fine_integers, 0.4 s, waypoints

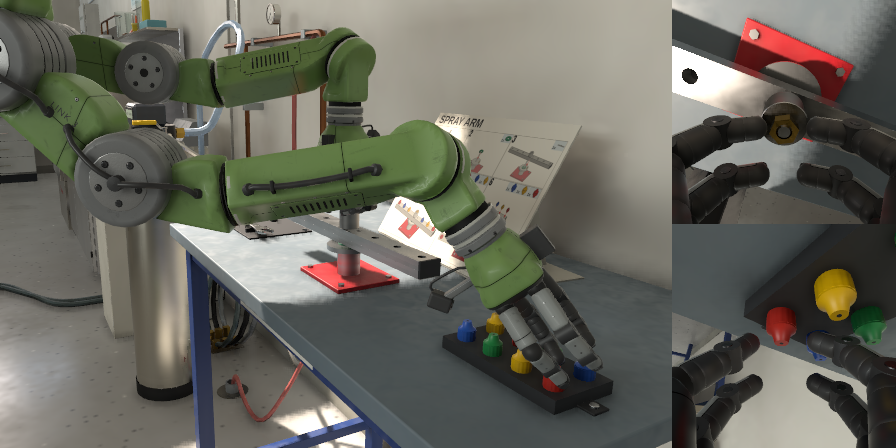R 577 -547 54, 45 -45 -77, 71 71 0, 35, tips 18 -25 146, 18 25 146, -18 26 147, -18 -26 147. L 565 -85 115, -1 0 -100, 35 -94 0, 25, tips 19 22 131, 18 -19 131, -18 -18 130, -18 17 130. Base. Camera 86 -923 328, 47 85 -23, 88 -48 1
57678,-54705,5402,9454,22899,-3438,3455,1845,-2527,14641,1842,2529,14649,-1842,2558,14665,-1842,-2554,14681,56477,-8534,11471,30899,5655,-87,2507,1857,2179,13078,1842,-1928,13061,-1842,-1767,12953,-1842,1749,12974,0,0,0

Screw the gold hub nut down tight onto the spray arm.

57750,-54740,5394,9394,22952,-3474,3460,1845,-2545,14646,1842,2509,14672,-1842,2579,14671,-1842,-2576,14686,57730,-9632,11460,24896,19193,30,2201,1858,1877,13079,1842,-2000,13064,-1842,-1873,13004,-1842,1865,13037,-23,1,0
